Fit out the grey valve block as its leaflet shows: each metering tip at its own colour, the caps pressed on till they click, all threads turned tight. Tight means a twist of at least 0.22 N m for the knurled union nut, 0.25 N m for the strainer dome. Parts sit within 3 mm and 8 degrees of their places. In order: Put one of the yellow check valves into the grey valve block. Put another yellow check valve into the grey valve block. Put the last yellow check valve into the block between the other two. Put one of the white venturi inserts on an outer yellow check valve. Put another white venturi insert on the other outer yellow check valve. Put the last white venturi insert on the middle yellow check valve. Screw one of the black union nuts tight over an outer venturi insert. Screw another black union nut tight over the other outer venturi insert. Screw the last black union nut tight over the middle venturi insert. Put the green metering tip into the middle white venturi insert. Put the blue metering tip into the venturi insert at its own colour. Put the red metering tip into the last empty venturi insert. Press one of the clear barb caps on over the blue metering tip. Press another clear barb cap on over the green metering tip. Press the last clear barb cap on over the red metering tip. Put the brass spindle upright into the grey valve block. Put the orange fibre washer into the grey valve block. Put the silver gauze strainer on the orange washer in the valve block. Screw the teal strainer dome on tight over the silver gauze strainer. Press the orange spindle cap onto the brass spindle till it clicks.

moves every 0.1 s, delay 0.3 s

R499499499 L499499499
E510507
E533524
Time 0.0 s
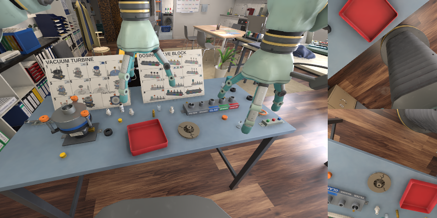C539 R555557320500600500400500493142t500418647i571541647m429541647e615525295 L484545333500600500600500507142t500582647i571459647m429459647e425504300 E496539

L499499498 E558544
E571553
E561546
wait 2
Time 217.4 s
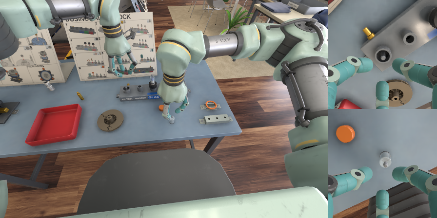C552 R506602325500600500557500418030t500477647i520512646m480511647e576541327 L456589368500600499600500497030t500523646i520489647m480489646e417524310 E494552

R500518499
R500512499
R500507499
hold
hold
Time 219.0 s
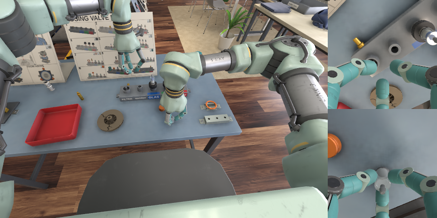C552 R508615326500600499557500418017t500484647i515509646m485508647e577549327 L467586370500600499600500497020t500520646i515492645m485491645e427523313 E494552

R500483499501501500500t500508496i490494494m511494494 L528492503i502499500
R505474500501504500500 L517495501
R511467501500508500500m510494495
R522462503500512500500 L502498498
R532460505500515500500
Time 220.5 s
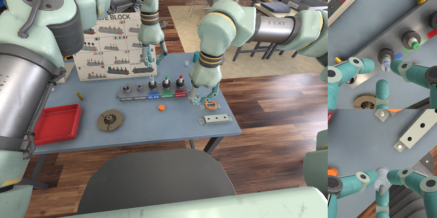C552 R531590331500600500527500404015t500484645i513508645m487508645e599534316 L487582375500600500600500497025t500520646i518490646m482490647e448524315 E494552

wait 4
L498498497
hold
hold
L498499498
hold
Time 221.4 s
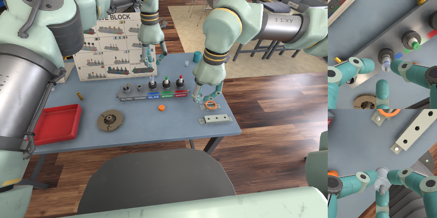C552 R533589331499600500525500403015t500484645i513508645m487507645e601534315 L487582374500600500600500497025t500520646i518490646m482490647e448524315 E494552

hold
B501500503
B503502513
B505503528
B507505542
B510507555
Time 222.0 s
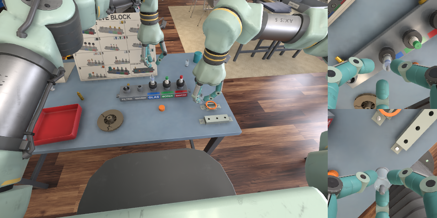C552 R532589331499600500525500403015t500484645i513508645m487507645e601534315 L487582375500600500600500497025t500520646i518490646m482490647e448524315 E494552

B512508565
B514509572
B514509575
B514510576
B513509573
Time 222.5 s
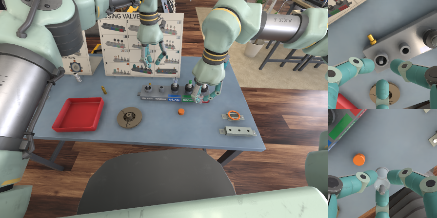C552 R532589331499600500525500403015t500484645i513508645m487507645e603534312 L486582375500600500600500498025t500520646i518490646m482490647e451524315 E494552

B512508567
B511507559
B509506548
B506504534
B503502518
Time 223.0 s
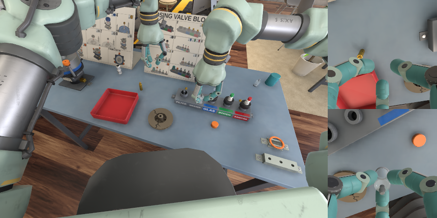C553 R533589331500600500525500403015t500484645i513508645m487507645e603534312 L487582374500600500600500498025t500520646i518490646m482490647e451523315 E494552

hold
hold
hold
hold
hold
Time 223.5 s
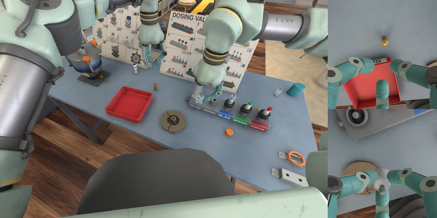C552 R533589331500600500525500403015t500484645i513508645m487507645e601534315 L487582374500600500600500497025t500520646i518490646m482490647e448523315 E494552

hold
hold
hold
R509496499
R520492499
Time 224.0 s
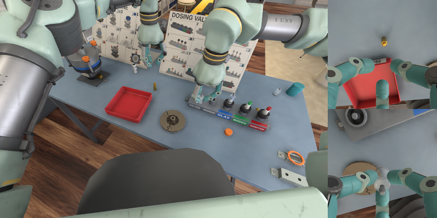C552 R532589331500600500525500403015t500484645i513508645m487507645e601534315 L487582374500600500600500497025t500520646i518490646m482490647e448524315 E494552

R536488500
R550484500
R562482501
R569481501
R573482501
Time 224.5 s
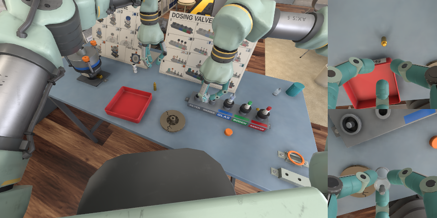C552 R539587331499600500525500403015t500484645i513508645m487507645e605533312 L487582374500600500600500497025t500520646i518490646m482490647e448524315 E494552

R574485501
R569492500500500499500
R561498500
R546506500
R530510500
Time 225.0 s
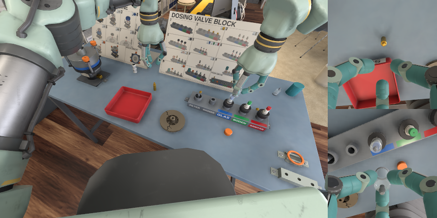C552 R566581332499600500525500403015t500484645i513508645m487507645e622532295 L487582375500600500600500497025t500520646i518490646m482490647e448524315 E494552

R515510499
Rt500507497m511493494
hold
hold
hold
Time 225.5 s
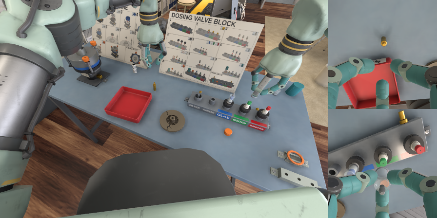C552 R581584333499600500525500403015t500484645i513508645m487507645e631535284 L486582375500600500600500497025t500520646i518490646m482490647e448524315 E494552

R500505498
R500512498
R499517498
R499517498
R499515499
R499513499
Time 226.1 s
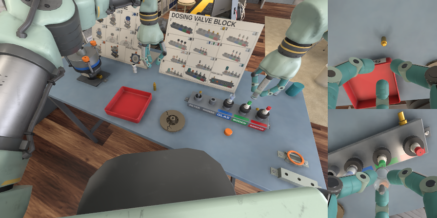C552 R582586333500600500525500403015t500484645i513508645m487507645e631537284 L486582375500600500600500497025t500520646i518490646m482490647e448524315 E494552

R499511499
R499510499
R499508499
R499506499
hold
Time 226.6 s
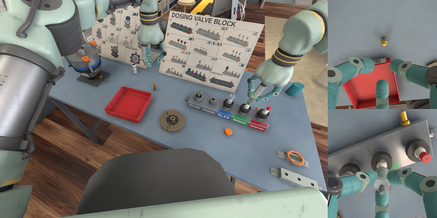C552 R582592333500600500525500403015t500484645i513508645m487507645e632539283 L487582375500600500600500497025t500520646i518490646m482490647e448524315 E494552

hold
hold
hold
hold
hold
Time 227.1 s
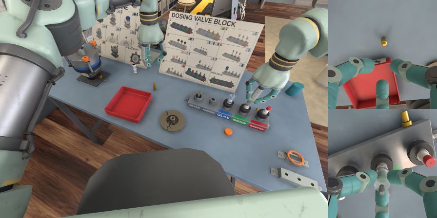C552 R582595333500600500525500403015t500484645i513508645m487507645e632540283 L486582375500600500600500497025t500520646i518490646m482490647e448524315 E494552

hold
R498498498
hold
hold
R499498499
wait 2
R499503499t500514493i483490489m519490488
R499507499t500522487i474485480m527485479
R499511499i473485480
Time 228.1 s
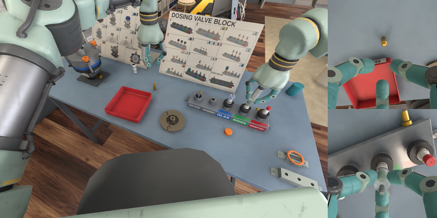C552 R582595333500600500525500403015t500484645i513508645m487507645e632540283 L486582375500600500600500497025t500520646i518490646m482490647e448524315 E494552

R499513499t500522487i473485480m527485479
R499513498
R499514498
R500514498m526484480
R500512499
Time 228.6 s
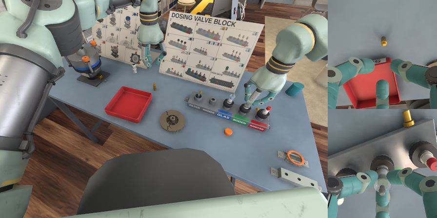C552 R582598333500600500525500403013t500485645i513507644m488507644e632542284 L487582375500600500600500497025t500520646i518490646m482490647e448524315 E494552

R500507499
R500502498
R500498498
R500495498
hold
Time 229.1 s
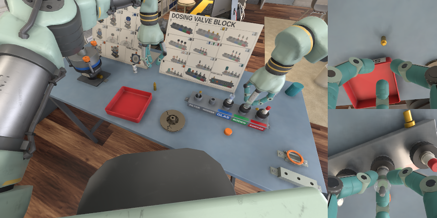C552 R582598334500600501525501403013t500485644i513507644m488507644e632542284 L487582375500600500600500497025t500520646i518490646m482490647e449524316 E494552

R499496498
hold
hold
hold
R499497499t500512494i485492491m514492491 L499507497
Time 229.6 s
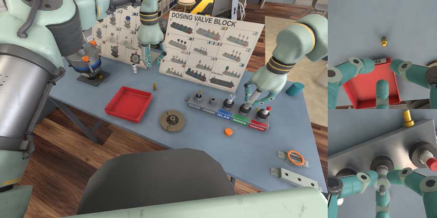C552 R582598333500600500525500403013t500485645i513507644m488507644e632542283 L487582375500600500600500497025t500520646i518490646m482490647e448524315 E494552

R499498499t500501500i499500500m501500500 L500516497
Rt500499500i501501500m499501500 L500530496
Rt500498500i502501500m498501500 L500540497
Rt500497499i502501499m498501499 L500549497
R499498499 L501552497
R499490499 L501550497
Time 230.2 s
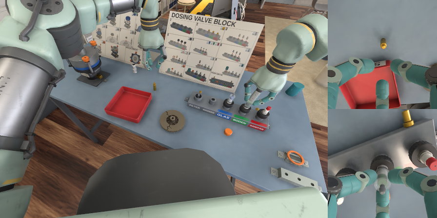C552 R582597333500600500525500403018t500483646i515508645m486508645e632542284 L487587374500600500600500497025t500520646i518490646m482490647e447526316 E494552

R499481499t500498501i502502501m497501501 L500544497
R499472498t500497502i503502502m496502502 L499535498
R501466500i503502502m496502502 L499527498
R512467507t500498501 L499518498
R527471516m498501501e499485497 L499512498
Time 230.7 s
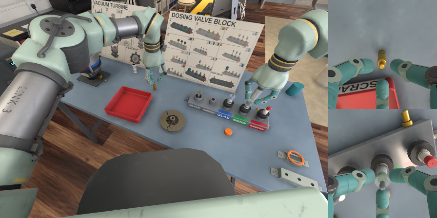C552 R582595333500600500525500403023t500480645i517510645m484510645e632541283 L487606374500600500600500498025t500520646i518490646m482490647e445536318 E494552

R543481525t500499500i501501500e500491497 L499506498
R554491532e500494498
R560500535
R562506537
R562511537
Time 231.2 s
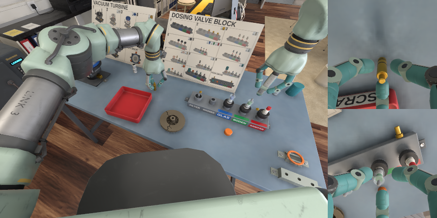C552 R590584338499600500525500403030t500477647i520511646m480512646e632536282 L487613374500600500600500497025t500520646i518490646m482490647e444541319 E494552

R562515537 L499499498
R561518536
R560521535
R554525532
R546526527
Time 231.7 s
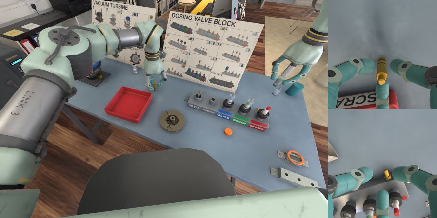C552 R614588353499600499525500403031t500477647i520512646m480512647e631536284 L487614374500600500600500497025t500520646i518490646m482490647e444542319 E494552

R532525519
R520522512
hold
R504507502
hold
